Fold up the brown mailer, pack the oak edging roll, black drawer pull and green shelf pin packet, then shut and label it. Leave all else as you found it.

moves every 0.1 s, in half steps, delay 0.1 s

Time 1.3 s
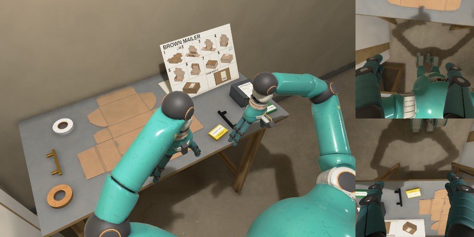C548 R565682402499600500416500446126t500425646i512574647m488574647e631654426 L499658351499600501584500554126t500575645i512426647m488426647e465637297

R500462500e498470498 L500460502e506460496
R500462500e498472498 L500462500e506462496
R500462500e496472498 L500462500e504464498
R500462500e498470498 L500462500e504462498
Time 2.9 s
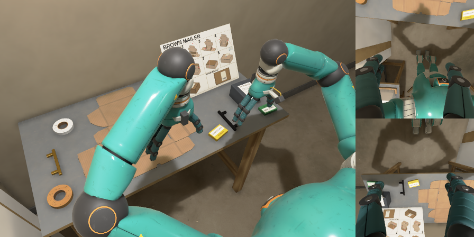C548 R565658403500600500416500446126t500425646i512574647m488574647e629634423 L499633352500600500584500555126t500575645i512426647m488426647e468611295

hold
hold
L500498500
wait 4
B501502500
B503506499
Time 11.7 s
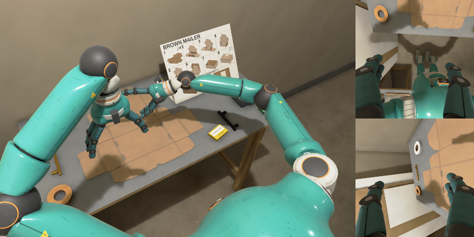C548 R457684435415552492550584523126t500425646i512574647m488574647e579657421 L461633352500600501586500551126t500575645i512426647m488426647e428610296

R533556541541496457500e480490497
R535542547537498461500e484488494
R536536551537500463500e482488495
R538526551533502465500e484488496
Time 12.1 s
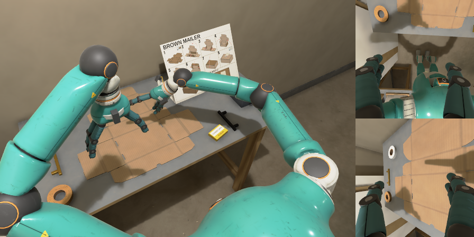C548 R465695446435575510570555545126t500425646i512574647m488574647e576655420 L462633352500600501586500551126t500575645i512426647m488426647e428610296

R538522551529504467500e486492496
R536512549527506469500e488492494
R533502543525506473500e486492496
R531502537521506477500e492494496
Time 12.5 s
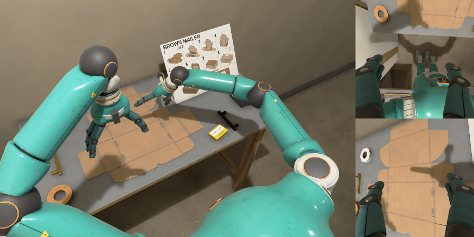C548 R474699457454584528582527551126t500425646i512574647m488574647e573653419 L461633352500600501586500551126t500575645i512426647m488426647e428611296

R527500533517506481500e494496496
R523496527516506484500e494494496
R519498521512504488500e496498498
R512496516510502492500e496498500
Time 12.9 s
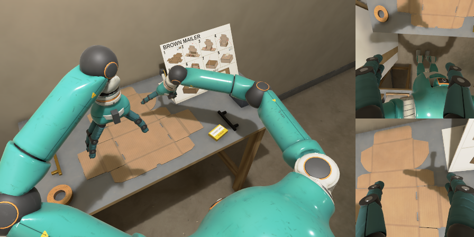C548 R479699463466585540586511550126t500425646i512574647m488574647e571653419 L461633352500600501586500551126t500575645i512426647m488426647e428610296

R508498510506502494500
hold
hold
hold
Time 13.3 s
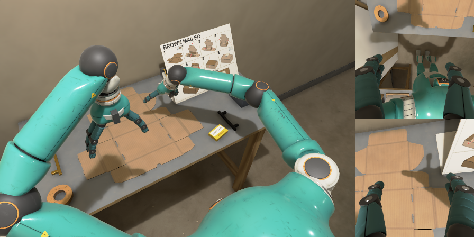C548 R480698464468585542586507550126t500425646i512574647m488574647e571652418 L461633352500600501586500551126t500575645i512426647m488426647e428610296

R500514500t500505500i500495500m500495500 L489524522504500502500t500495500i500505500m500505500
R500528500t500509501i500493501m500493501 L475548545508500504500t500491501i500507501m500507501
R500538500t500508503i500494502m500494502 L466566561510500506500t500492503i500506502m500506502
R500540500t500501499i500499499m500499499 L462574569514500506500t500499500i500502500m500502500
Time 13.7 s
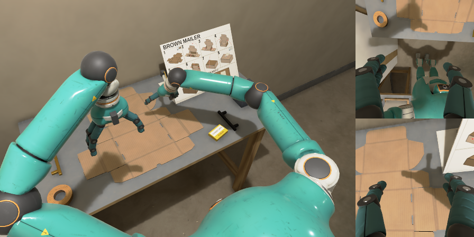C548 R480703464468585542586507550118t500432647i512568648m488568648e571655419 L457642361497600506586499552119t500568647i512432647m488432647e426614298

R500544500t500501499i500498499m500498499 L460580571514500506500t500499499i500503499m500503499
R498540500t500500498 L460578571516498506500t500500498i500502499m500502499e488530514
R500532500t500503499i500497499m500497499 L460580573516498508500t500498499i500503499m500503499e490528516
R502522500t500504501i500496501m500496501 L460580573516500508500t500497500i500501500m500501500e493528520
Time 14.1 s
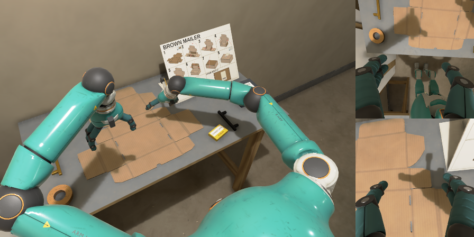C548 R480712464469585542587507550114t500434646i512565647m488565647e571659419 L448659377493598516585498552114t500567646i512435647m488435647e424621302

R500510500t500517502i500487502m500487502 L460580575516500508500t500487503i500510502m500510502
Rt500502501i500497501m500497501 L460580575516500506500t500498500i500501500m500501500
R500500500t500508501i500493501m500493501 L460580575516498506500t500496501i500505501m500505501
Rt500492498i500506498m500506498 L460578573516498508500t500505498i500497499m500497499
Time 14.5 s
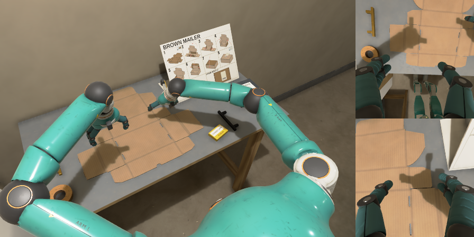C548 R480713464468585542586507550099t500442647i512558648m488558648e571660419 L439677394488596526585496552104t500561647i512440648m488440648e422629309

Rt500494498 L460580573516500508500i500497499m500497499
L460578573516500508500
L460578573516500506500
Ri500501500m500501500 L460580575516500506500e509544540
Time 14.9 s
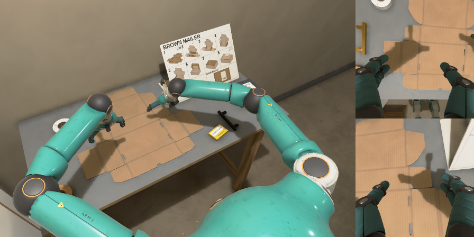C548 R481713464468585542586507550109t500436646i512563646m488563646e571660419 L430694410484592536585495552110t500564646i512437647m488437647e423639317

L460578575516498508500e513544542
L462574571516498508500e517544545
L470564559512500506500e517542537
L477542543510500504500
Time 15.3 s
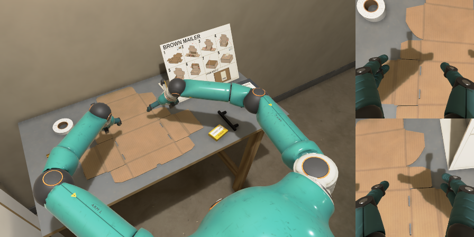C548 R481713465468585542586507550110t500436645i512563646m488563646e571659419 L422710425479587545585494552110t500564645i512437647m488437647e426649326

L487526524
hold
hold
hold
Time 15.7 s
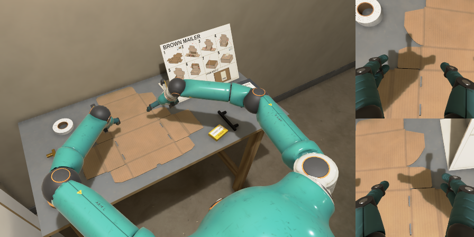C548 R481713464468585542586507550110t500436645i512563646m488563646e571660418 L420713429479586547585493552110t500564645i512437647m488437647e427651328

R500520500 L498518502
R500540500 L496538502
R500550502 L496546502
R498546502 L496542502
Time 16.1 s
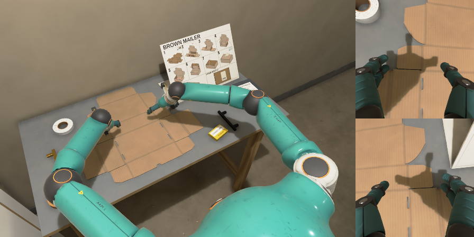C548 R481720465469585542586507550110t500436645i512563646m488563646e571663418 L420720429479586547585493552110t500564645i512437647m488437647e428655329

R500538500 L500534502
R500526500 L500524500
R500518500 L500516500
R500514500 L500512500
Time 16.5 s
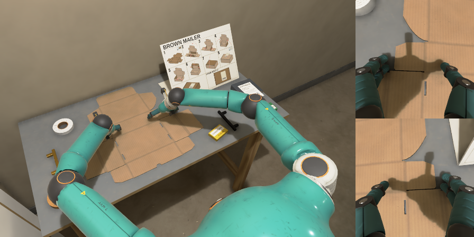C548 R480726465468585542586507550110t500436645i512563646m488564646e570666418 L419725429478586547585493552110t500564645i512437647m488437647e428658330

R500512500
hold
Rm500498501 Lm500501500
hold
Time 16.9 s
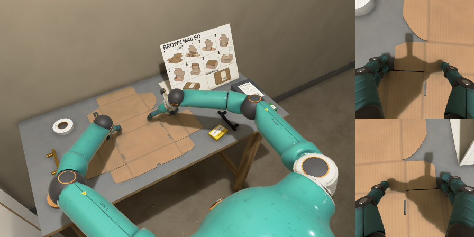C548 R480726464469585543586506550111t500436645i512563646m488564646e569666417 L420725429478585547585494552110t500564645i512437647m488436646e429658330

R502510500
R500510494 L502508496m500501501
R498510486 L506508490
R491508470496502502500m500497501 L503508474498500496500m500502501
R487508456494502500500m500495501 L497510458496500494500
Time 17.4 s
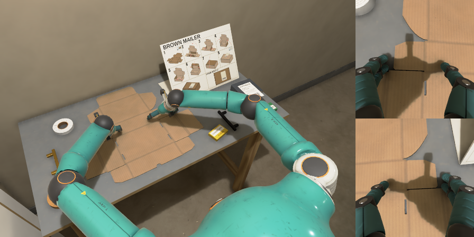C548 R480727463469585543586506550112t500436645i512563646m488566646e569666417 L420725428478585547586494551111t500564645i512437647m488436646e427657328

R486508442490500498500m500493502 L494512446494500490500
R494508436488500498500m500492502 L498514436490500488500
R504510434486500498500m500491502 L508516432488500488500
R514510436484500496500 L516516433488498488500
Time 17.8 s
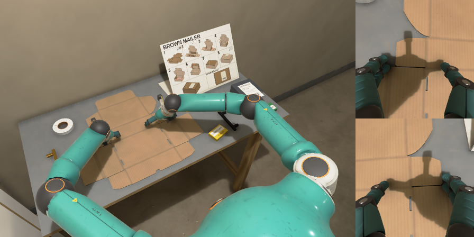C548 R478727451471588539586506550112t500436645i512563646m488567646e569666417 L420725417481589542586494551110t500564645i512437647m488438647e422655319

R522512435482500497500m500490502 L522518435488498486500
R526512437482498497500 L528518435488500486500m500501501
R532512439482498497500m500491503 L532518437486500484500
R534514439482500497500m500491503 L534518439486500484500e489488472
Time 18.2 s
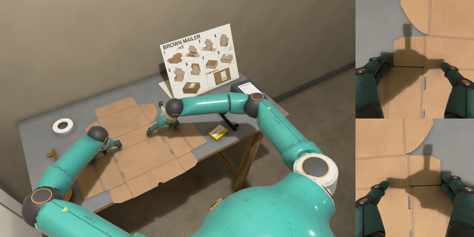C548 R483726437475592530586507551111t500436645i512563646m488563646e574665419 L425726404487593535586494550111t500564645i512437647m488434646e419652312

R536514441482500495500 L536520439488500484500m500505502e489492472
R538516445482500495500 L536518443488498484500m500506502
R533512457482502497500m500495502 L529514451490498486500m500508503
R527508469486502498500 L521508463494498486500m500509503
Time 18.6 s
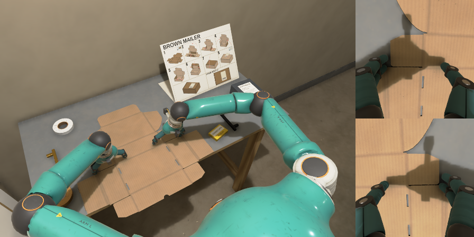C548 R491726426479595521585507552109t500436645i512563646m488559647e578664420 L433726392493596526586493550113t500564645i512437647m488432645e417650308

R518500485490502500500m500498501 L509496478496498488500m500510503
R510486500m500499500 L498480492m500510502
R504458508m500501500 L492454502
R502436510m500504499 L490434502m500500499
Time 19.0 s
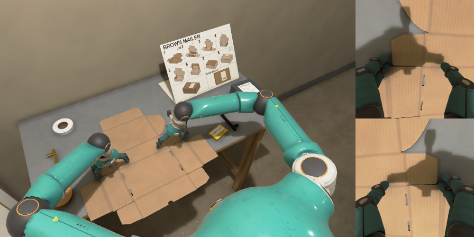C548 R494724424481597516586509550107t500436645i512563646m488557648e581662421 L434723389497597523586491551108t500564645i512437647m488441648e417648305

R504438508m500505499 L492436502m500496499
R502452506 L492452502m500495499
R500474504m500503499 L496474502
hold
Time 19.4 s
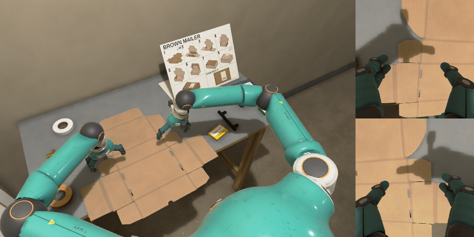C548 R494712425480597516586510550109t500436645i512563646m488562647e581657421 L432710389498597524585490551109t500564645i512437647m488439647e417644304

hold
hold
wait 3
L502504500
hold
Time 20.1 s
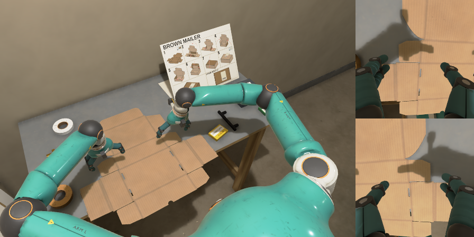C548 R494711425480597516586510550110t500436645i512563646m488563647e581657421 L432710389498597523585490551110t500564645i512437647m488438647e417644304

L500502500
hold
R500502494t500505500i500495500m500496500 L498500500500496500500t500495500i500504500m500503500
R499506468502496500500t500505501i500496501m500497501 L494500504504482494500t500487500i500512500m500511500
R496510438506494500500t500514502i500490502m500490502 L488502510506464486500m500511500e500496498
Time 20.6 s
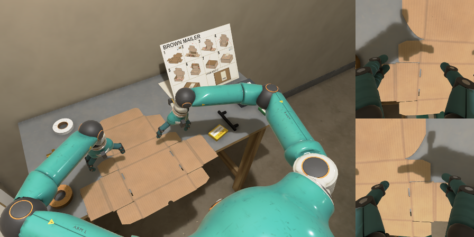C548 R494712424480597516586510551106t500438645i512561646m488561647e581657421 L432710389498597524584489553105t500561646i512439647m488439647e417644303

R493514412508492500500t500501500i500498500m500498500 L482502513507448478500t500492500i500511500m500511500
R493518396508490498500t500508501i500492501m500492501e464498491 L481500517509438474500t500496500i500511497m500511498
R493520392508490498500t500495499i500502499m500502499 L480502515507436472500t500496500i500512494m500511495
R493518390510490498500t500502500i500497500m500497500 L481502517507434472500t500495500i500513488m500512489
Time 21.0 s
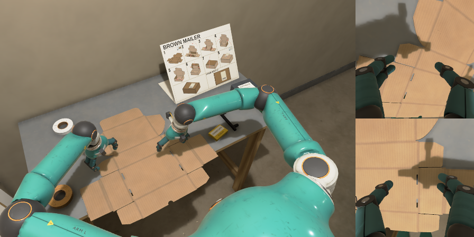C548 R493715404479596521582506557092t500446647i512554648m488555648e574657419 L428710392504595530553473581079t500551646i512455645m488454646e416644302

R495520390510492498500t500495499i500504499m500504499 L481504517505436470500t500492497i500511487m500512486
R493518392508490500500t500497499m500503499 L479502517505438468500t500491493i500504493m500504493
R493518392508490498500 L478502515505438468500t500491490i500503495m500504494
R493518394508490498500 L480502515503436466500t500493491
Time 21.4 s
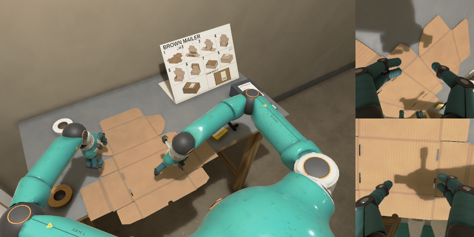C548 R492719380478594526578501563098t500442646i512557647m488557647e558660413 L424711396510592537501463593057t500541641i512467633m488467634e416647301

R493516408508492498500 L481502517501438466500
R496512428506494500500 L481502517501440464500t500498496m500500499
R499508458 L481502517501440462500t500498496
R500502484500498500500 L479502517499440462500t500498499m500500499
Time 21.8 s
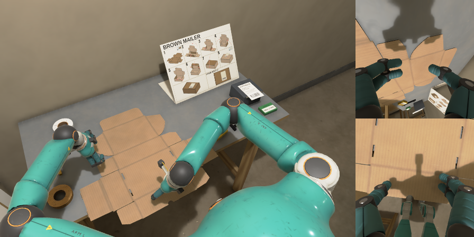C548 R491722362477593530574496567100t500441646i512558647m488558647e546662406 L420711400516588544449469581049t500535633i512469631m488469631e415649301

L481502517497442460500t500498501i500502499m500502499
R500500500 L481504517497444458500t500499498i500499500m500499500
L481504517495444458500i500499500m500499501e502504506
R500502500 L481504517495444458500
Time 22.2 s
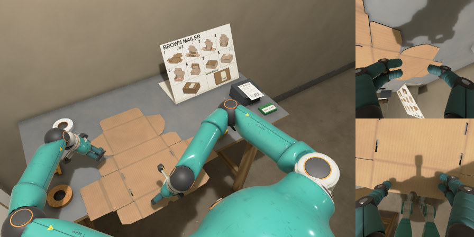C548 R491722361477593530574496567100t500441646i512558647m488558647e546662406 L415712404522583550413493550047t500533631i512469630m488469630e416651302

R500508500 L481500517495446456500
R500516500 L481502517493446454500
R500524500 L479504517491448454500
R500530500 L481502517491448452500
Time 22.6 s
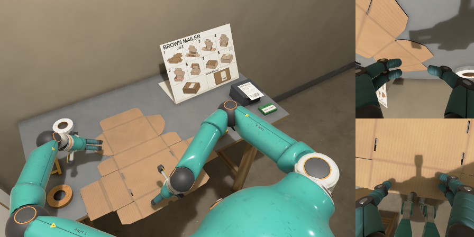C548 R491724361477593530574497567100t500441646i512558647m488558647e546664405 L411712407528578557404527510048t500533629i512468630m488468631e416654305

R498532502 L481502517489450452500
R496530504 L483504517489452452500
R498528506m500499500 L485510518491458458500
R498522504 L489518520493468466500
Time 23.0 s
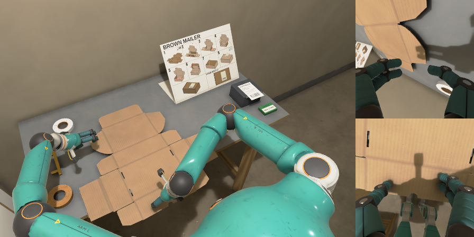C548 R490731361478593530574496567100t500441646i512558647m488559646e546668405 L407713411533572562423558473048t500533629i512468630m488468631e417658309

R498514502500500500500 L495530522495480480500
L501540522498492492500
L505538520
L504530516
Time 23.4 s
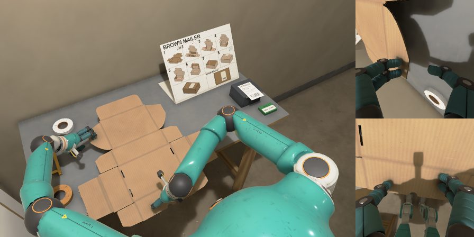C548 R490733362478593530574496567100t500441645i512558647m488559646e546669405 L406719416535569564436567462048t500533629i512468630m488468631e420664315

L502516508
Rm500498501 L500506502
Li500501500
hold
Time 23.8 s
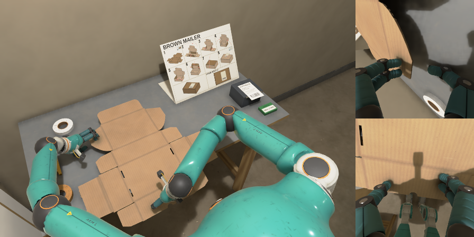C548 R490733362478593530574496567100t500441645i512558647m488559646e546669405 L407722417534569564436567463048t500533629i512468630m488468631e421666316

L502500502
L512500508
L526500515
L537500523
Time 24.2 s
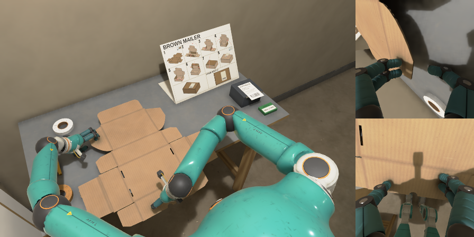C548 R490733362478593530574496567100t500441645i512558647m488559647e546669405 L409722419534569564436567463048t500533629i512469630m488468631e421665316

R502496500m500497501 L539500523i500500501
R502482498 L529500517
R502468498500500502500 L516500512
R496460504504500504500e496468502
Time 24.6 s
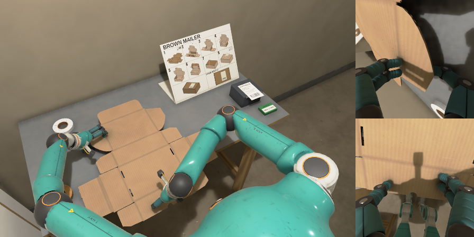C548 R490730361478593530574496567099t500441645i512558647m488557647e546667405 L416722423534569564436567463048t500533629i512469631m488468631e422664318

R484462516510500508500m500500499 L502500500
R463476541520500515500m500501499
R446492564529500523500m500502499 L500498500t500499501
R438502576535500527500
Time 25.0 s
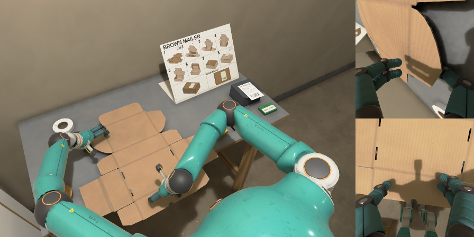C548 R484724368470586540575495566099t500441646i512558647m488557647e545661405 L416722423534569564436567463048t500533629i512469631m488468631e422664318

R436504578535500527500m500501500
R446508566531500521500
R461516549523500517500
R479524527512498512500 Lt500500499i500500499
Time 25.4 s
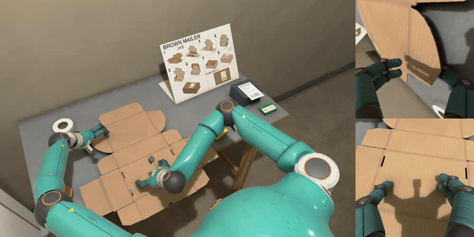C548 R473725382458570558576492565100t500441646i512558647m488558646e544662404 L416722423534569564436567463047t500533630i512469631m488468631e422664318

R492528508
R498526502502500500500
R502528502
R502528502 Lt500499499
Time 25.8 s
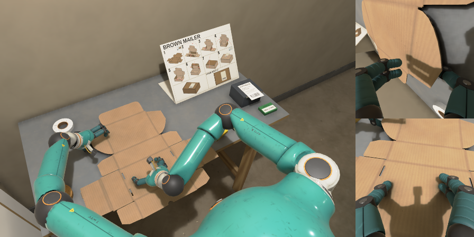C548 R469727386453563562576493565099t500442645i512558647m488559646e543664403 L417722423534569564435567463048t500533630i512469630m488468631e422664318

Rt500498500
Rm500498501
Rt500497500
Rm500497501 Lt500499500
Rt500496501
L496500502
Rm500496502 L494498504
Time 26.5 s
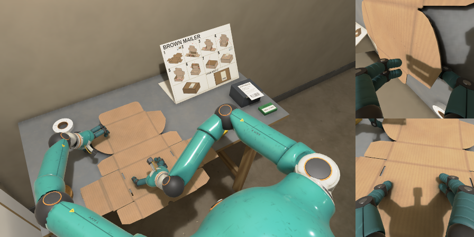C548 R469727386452562562576493565099t500442646i512558647m488559646e544665403 L417722423534569564436567463047t500533629i512469630m488468631e422665318

Rt500496500 Lt500499500
hold
Rt500495499
Rm500496501 Lt500499501
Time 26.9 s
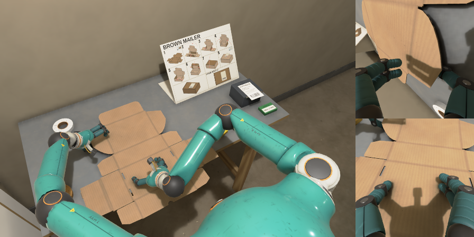C548 R470727386452562562576493565099t500442646i512558647m488559647e543665403 L416722423534569564436567463047t500533630i512469630m488468631e422665319

L500488498502504502500
L504466492504512506500
R500530502 L510448484508526512500
Rt500495500 L515440476513538520500
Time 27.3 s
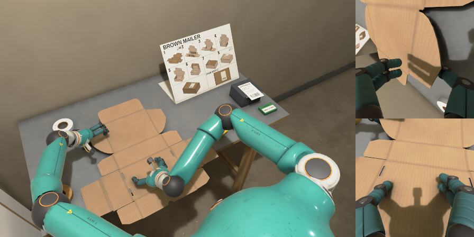C548 R470727386453562562576493565100t500442645i512558647m488559647e543665403 L418715421537568563429565472048t500533631i512469630m488468631e420661316

L519438467515546524500
Rm500496501 L521438459517550523500
L523444453517550523500
Rt500494499 L522450447517550523500
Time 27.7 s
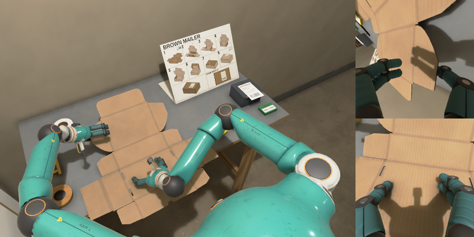C548 R470727386452562562576493565099t500442646i512558647m488559647e543665403 L423702411546569556414551508048t500534631i512469630m488468631e417655308

L524456443517550521500
L526460437517552521500e491472458
R500530502500500498500m500496501 L528466433517552521500
R500530502506500500500 L530470429517552521500
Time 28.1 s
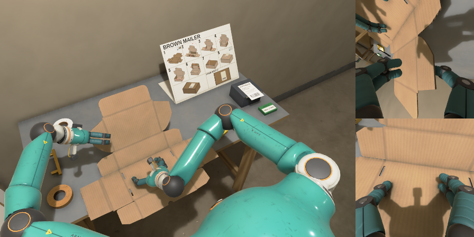C548 R470727386452562563576493565100t500441645i512558647m488558646e543665403 L430692397553571547418531547048t500534631i512469630m488468631e415650298

R500530502508502502500e488512488 L530482427517552519500
R500530502510500504500t500494500e484508484 L530488425517552519500
R500530502510500504500e481504483 L530498421513550520500
R500530502510500504500m500495501e481504483 L530506419511550520500
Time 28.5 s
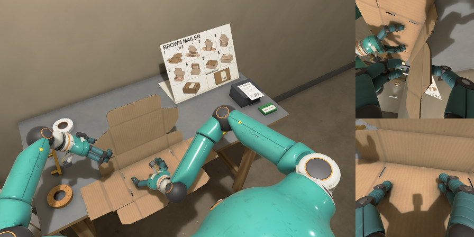C548 R470727386448553568576493564100t500441646i512558647m488559646e541664401 L437689379557575534439511578048t500534631i512469630m488468631e414646287

R500528504508500502500e481504483 L530516423509548520500t500498500
R498528504504500498500e486500486 L526522431509542518500
R498526504502500496500e490498490 L520526441506538516500
L516530449504536514500
